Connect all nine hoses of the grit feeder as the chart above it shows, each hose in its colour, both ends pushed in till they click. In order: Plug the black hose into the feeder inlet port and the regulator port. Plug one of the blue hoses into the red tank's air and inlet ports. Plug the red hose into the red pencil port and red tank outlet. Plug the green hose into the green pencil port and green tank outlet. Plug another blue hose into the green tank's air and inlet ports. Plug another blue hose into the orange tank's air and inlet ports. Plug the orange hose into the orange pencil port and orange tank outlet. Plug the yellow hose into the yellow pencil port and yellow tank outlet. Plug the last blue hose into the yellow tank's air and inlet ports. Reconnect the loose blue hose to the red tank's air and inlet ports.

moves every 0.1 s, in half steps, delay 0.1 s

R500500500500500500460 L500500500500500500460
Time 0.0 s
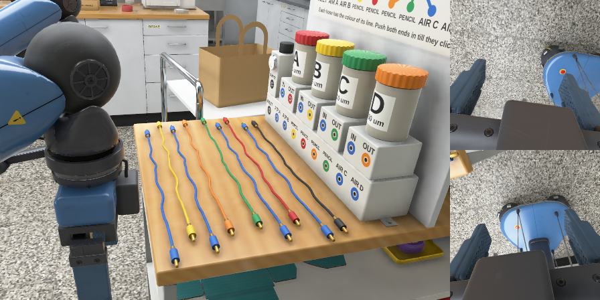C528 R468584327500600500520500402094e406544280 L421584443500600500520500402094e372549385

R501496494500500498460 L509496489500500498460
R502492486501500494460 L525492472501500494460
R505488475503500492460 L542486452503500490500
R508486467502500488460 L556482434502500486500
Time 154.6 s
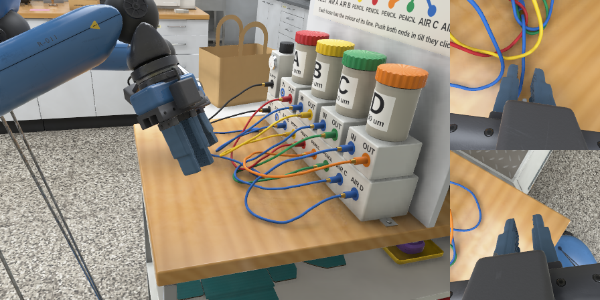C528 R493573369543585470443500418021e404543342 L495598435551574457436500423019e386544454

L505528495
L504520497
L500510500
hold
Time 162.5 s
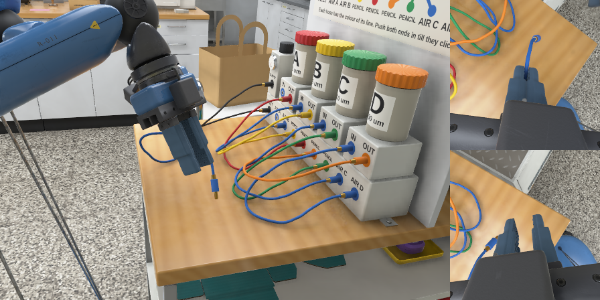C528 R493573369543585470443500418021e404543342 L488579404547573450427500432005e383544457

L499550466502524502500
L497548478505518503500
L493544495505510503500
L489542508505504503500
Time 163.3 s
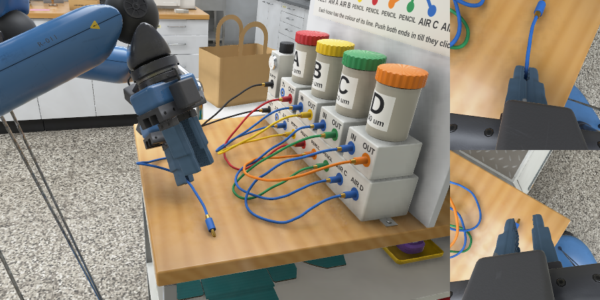C528 R493573369543585470443500418021e404543342 L485600400534578447416500446005e389544455

L493520509
hold
hold
hold
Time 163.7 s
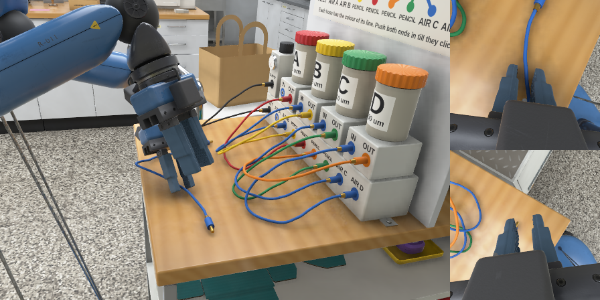C528 R493573369543585470443500418021e404543342 L484604402534579448416500446022e389544455

hold
hold
hold
R500502502500502500500 L500480502506500503500
R503504504500504500500 L501460506511498507500
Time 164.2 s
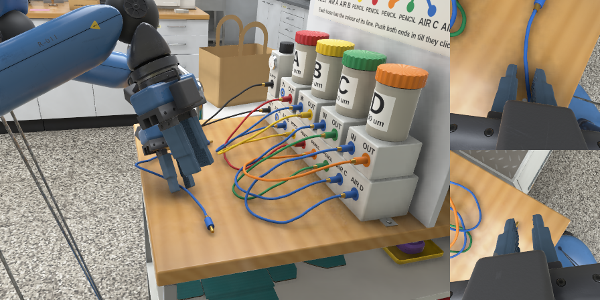C528 R493573369543585470443500418021e404543342 L484604402534579448416500446022e389544455

R503506506500508500500 L500456514511490509500
R501508508500510500500 L499462522509482509500
R501512510500510500500 L498476531505474505500
R504512512500512500500 L499488536502468500500
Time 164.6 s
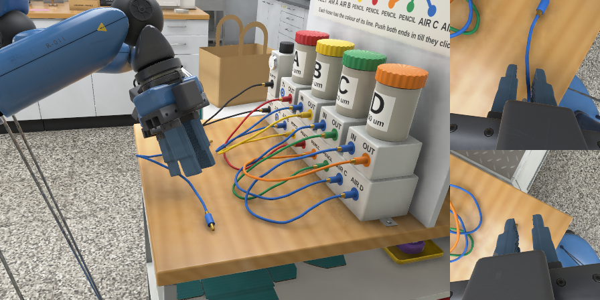C528 R493574370541585468438500421021e406543343 L484595405532584457420500440022e389544455

R504514514500514500500 L499494538500466500500
R502516514500514500500 L499496538500464500500
R502516514500514500500 L499496540500464500500
R504516516500516500500 L501494538500464500500
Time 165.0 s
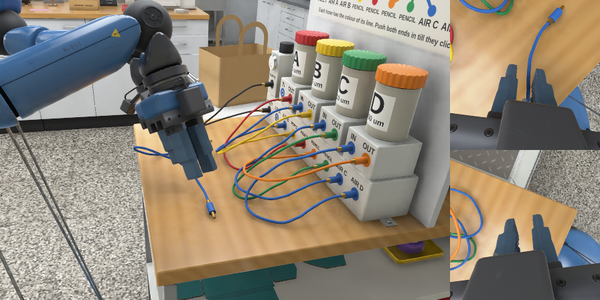C528 R494578372538585463431500428021e410544345 L483593413542585467438500421022e383544457

R504516514500516500500 L499496540500464500500
R504516514500516500500 L499496538502466500500
R502516516500516500500 L497494539502466500500
R504516516500514500500 L497494541500464500500
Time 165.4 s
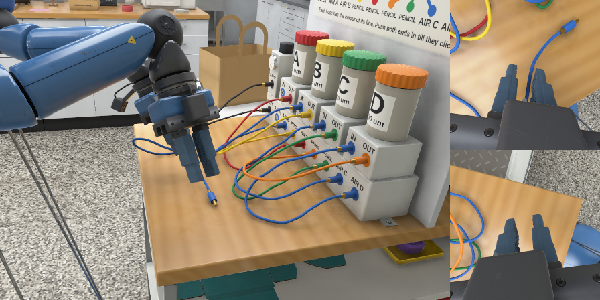C528 R495581375534585459423500436021e415544349 L483592421548585478459500409022e379543458

R504516514500514500500 L499496540500464500500
R502516512500516500500 L501498538500464500500
R501518510500516500500 L503500538500464500500
R501520508500514500500 L505504540502466500500
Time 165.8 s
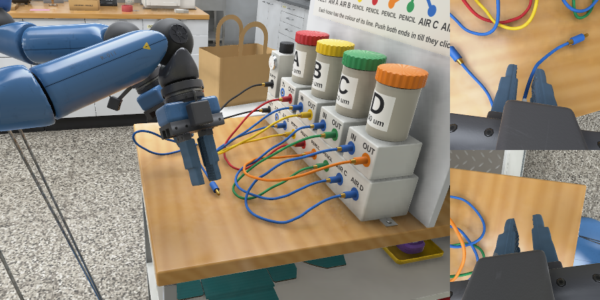C528 R495585378529585455416500445021e419544353 L483591430552585492485500401022e376543459

R501520506500514500500 L509506539502466500500
R501520506502516500500 L511508537500464500500
R501520504502516500500 L511508537500464500500
R500520502500514500500 L513508537500464500500
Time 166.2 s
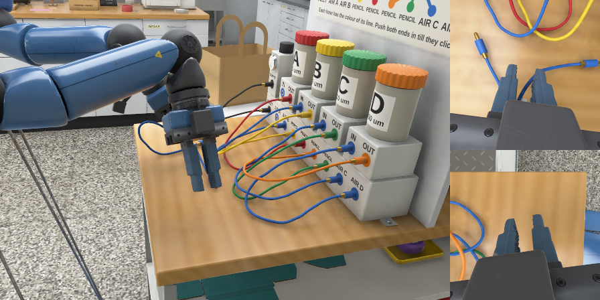C528 R496590380523585452410500457021e423544356 L485593440552585508516500401022e378543458

R500518502500512500500 L511508535500466500500
R500516502500512500500 L511508535502466500500
R500514502500510500500 L509508535502466500500
R500510502500508500500 L509506533500468500500
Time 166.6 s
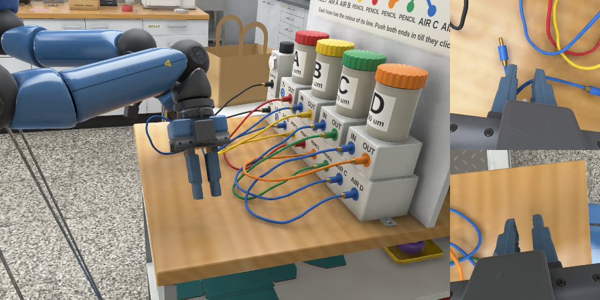C528 R496593381518585450406500465021e425543358 L487594447549585520539500408022e383544457

R500508502500506500500 L507504525500476500500
R498506500502504500500 L504504516500484500500
R498502500 L501502508500492500500
R500500500500500500500 L500500502
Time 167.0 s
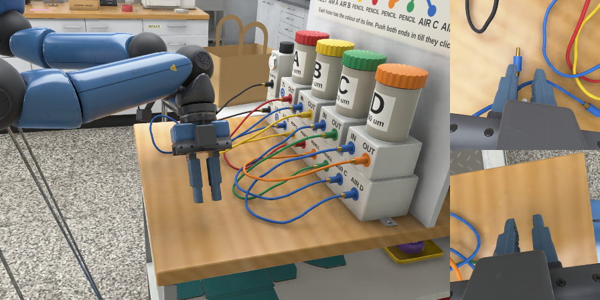C528 R496596381515585449404500471021e426543359 L489596453543585531558500419022e387544455

hold
hold
L500496500
L502478502
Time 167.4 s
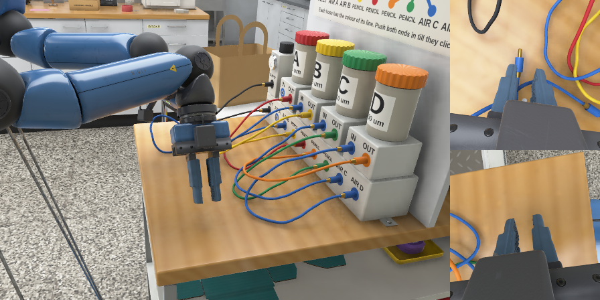C528 R496596381515585449404500471021e426543359 L489596454543585531559500419022e387544455

L505458505
L506440513500502500500
L505434524500506500500
L501442550500516500500
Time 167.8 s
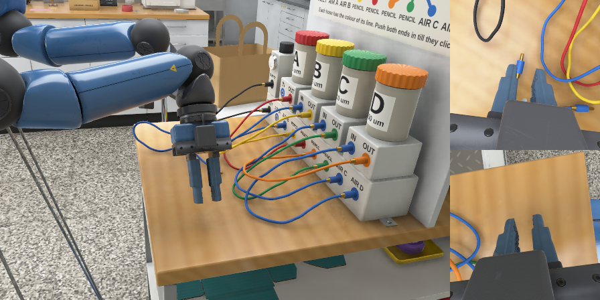C528 R496596381515585449404500471021e426543359 L490588455543585531559500419022e387544455

L496454573500524500500
L493462584502526500500
L493466582502526498500
L493474564500522500500
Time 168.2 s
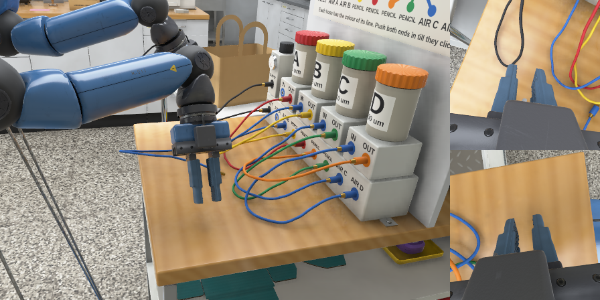C528 R496596381515585449404500471021e426543359 L490577469547585524545500411022e384544455

L496482543502514500500
L499492520502506500500
hold
L500498500
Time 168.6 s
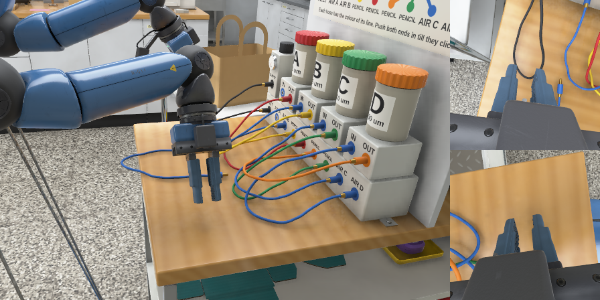C528 R496596381515585449404500471021e426543359 L489573480550585518534500406022e384544454

hold
hold
hold
R499498506500494500500 L499502496
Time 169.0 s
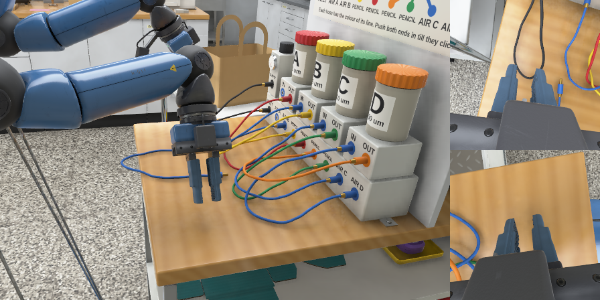C528 R496596381515585449404500471021e426543359 L489572480550585518534500406022e384544454

R498494512500486500500 L501506490
R499492520500476500500 L500508486
R498492527500470500500 L500510484
R498490529500468500500 L499512480500498500500
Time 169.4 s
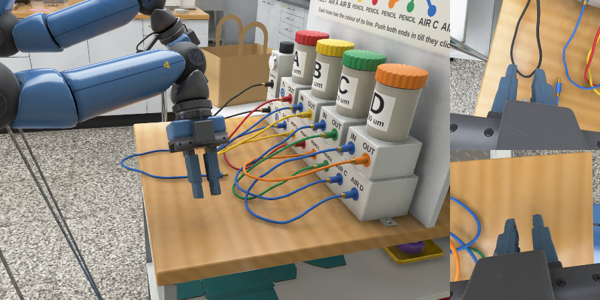C528 R496595385522585452409500459021e425543358 L489574477550585518534500406022e383544454

R498490531500466500500 L501514478
R498490531500464500500 L500516474500498500500
R496492531500464500500 L500518472
R496490533500466500500 L502518469500498500500
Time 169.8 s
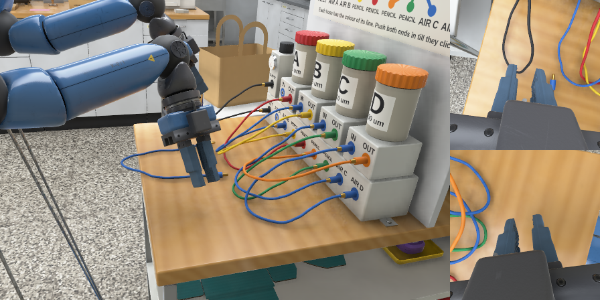C528 R495593391534585459423500436021e422544356 L489577472549585520536501407022e382544454

R496490533500466500500 L502520467
R498492533500466500500 L500520468500498500500
R498494531500466500500 L500520468
R500496530502466500500 L502520467498498500500
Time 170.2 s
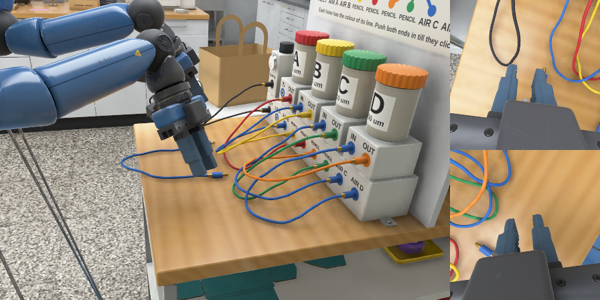C528 R495591399544585469443500418021e420544354 L489582465549585521537501407022e381544455

R502502530502466500500 L502520469
R504506530500466500500 L502522471500498500500
R506508529500464500500 L502524473
R506510529500464500500 L501526480500498500500
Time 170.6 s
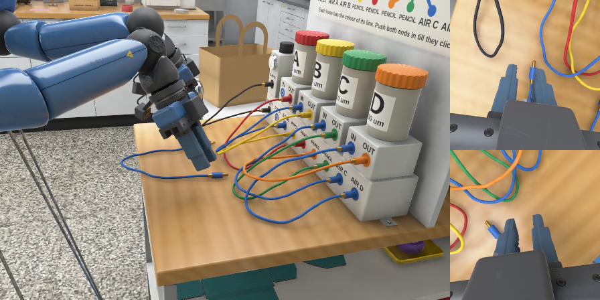C528 R495591405549585480463500407021e418544352 L489586459549585521539500408022e382544456

R506510529500466500500 L502526486
R504510530500466500500 L502524488500498500500
R504510530500466500500 L501522490
R504510528500468500500 L501518492
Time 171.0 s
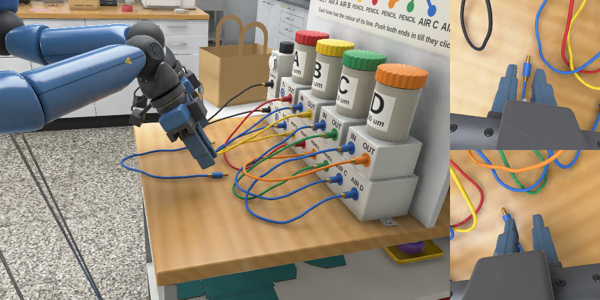C528 R496594412553585496493500400021e417544351 L490592455548585522540501409022e383544456

R504510526502470500500 L501514494
R503508520502476500500 L501510496
R502504514500484500500 L502508498500498500500
R501500508500492500500
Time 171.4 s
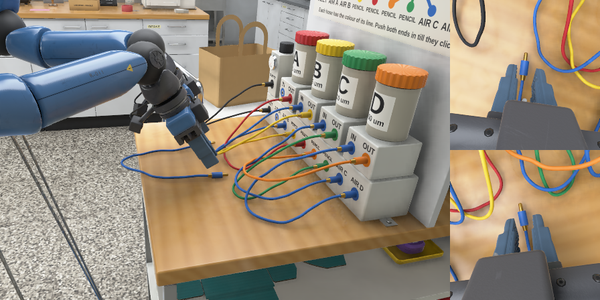C528 R497596417553585506512500401021e417544350 L490595454548585522540501408022e383544456

L500502500
R500500500
hold
R500502500 L500502500
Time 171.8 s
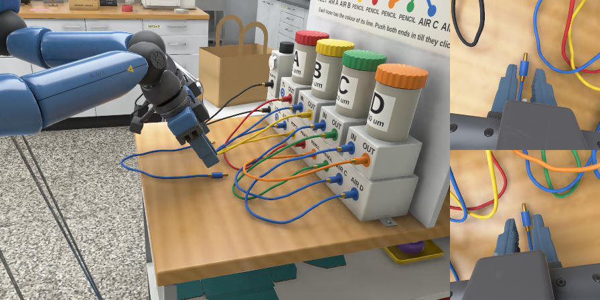C528 R497596418553585508515500401021e417544350 L490596454548585522541501409022e384544456

R504520501500498502500 L504518501498498500500
R510536501 L509536505498496498500
R508536501 L506536503
R502528502 L502528502
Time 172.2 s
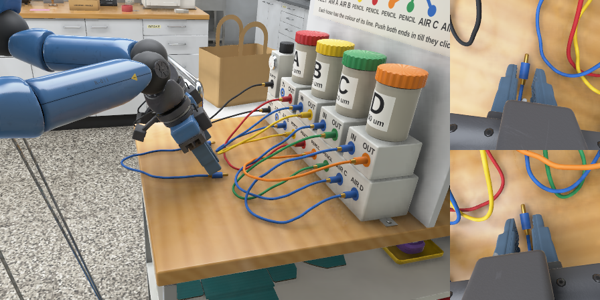C528 R499601418552585509516500401021e418544351 L492601455548585522543500410022e385544455

R498518500 L500516500
R498510500 L500508500
hold
L500502500
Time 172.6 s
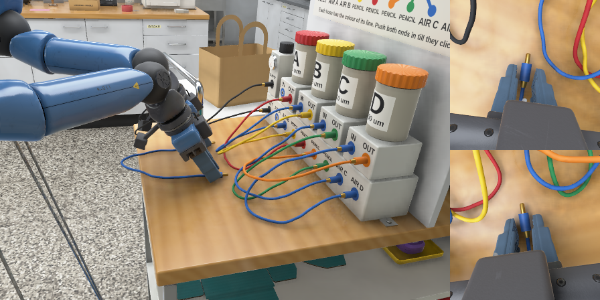C528 R499605418552585509516500401021e418544352 L492605455548585522543500410022e385544455

hold
R500502500500500500479 L500502500500500500479
hold
hold
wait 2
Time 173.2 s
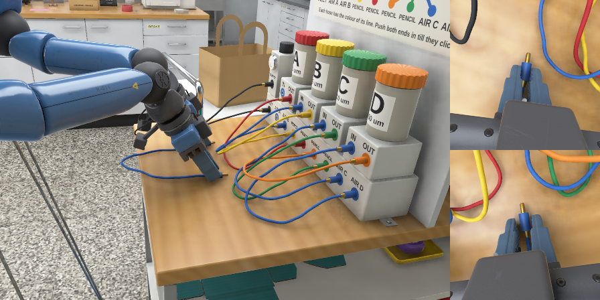C528 R499605418552585509516500401013e418544352 L492605455549584522543499410012e385544455

hold
hold
hold
R500484498502498502500 L501482504500502500500
R501462496504498501500 L503460510500504500500
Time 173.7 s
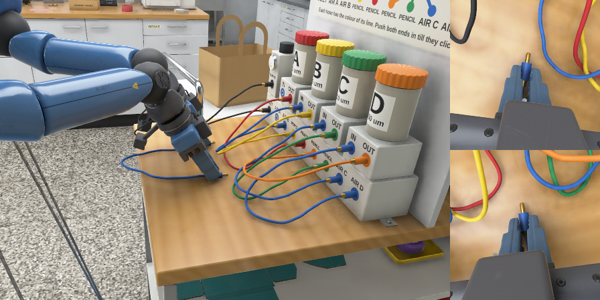C528 R499605418552585509516500401012e418544352 L492605455548584523543500410012e385544455

R506440497508498501500 L511440519500506500500
R508426499512498500500 L518428530500508500500
R517418506512496502500 L531430538500510500500
R526418513512496502500 L544440544500510502500
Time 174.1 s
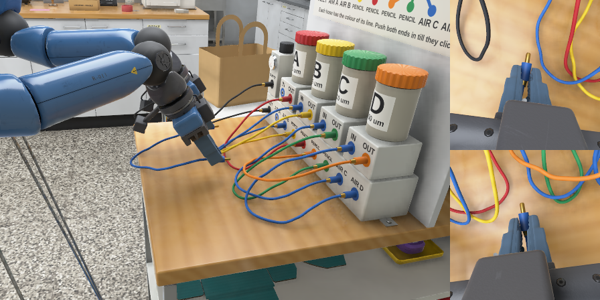C528 R499593418551585515518507402012e416544349 L494593459550585520538499408012e385544455

R534428526512496502500 L559464548500510502500
R539442537512496502500 L569488547502510500500
R545460552512496502500 L575510544502510500500
R549474564513496504500 L576526542500508500500
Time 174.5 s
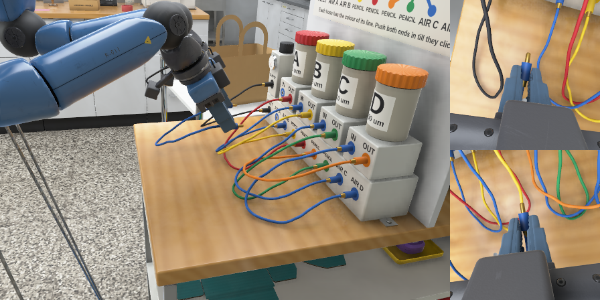C528 R505578422549584524521515403012e421544354 L504584468550585516532500405012e397544455

R550484572513496504500 L567534535500506498500
R550490574512496502500 L556536525500504498500
R548492572514498502500 L545536516
R543492565512498502500 L538532513
